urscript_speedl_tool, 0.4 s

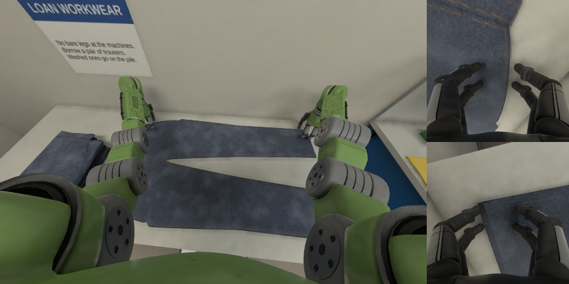R 513 639 505, 0 100 0, -26 0 -97, 53, tips 18 -35 146, 18 35 146, -18 34 146, -18 -34 146. L -374 638 569, 0 100 0, -26 0 97, 53, tips 18 34 146, 18 -34 147, -18 -34 147, -18 34 147. Base. Camera 657, 0 83 56, 100 0 0

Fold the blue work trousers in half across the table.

speedl(in_tool([0.000, 0.000, 0.014, 0.00, 0.00, 0.00]), a=5) # right
rq_move(147) # right
set_thumb([0.000, 0.000, 0.000]) # right
set_index([0.000, 0.000, 0.000]) # right
set_middle([0.000, 0.000, 0.000]) # right
set_ring([0.000, 0.000, 0.000]) # right
speedl(in_tool([0.001, -0.002, 0.017, 0.00, 0.00, 0.00]), a=5) # left
rq_move(148) # left
set_thumb([0.000, 0.000, 0.000]) # left
set_index([0.000, 0.000, 0.000]) # left
set_middle([0.000, 0.000, 0.000]) # left
set_ring([0.000, 0.000, 0.000]) # left
set_base([0.000, 0.000, 0.000])
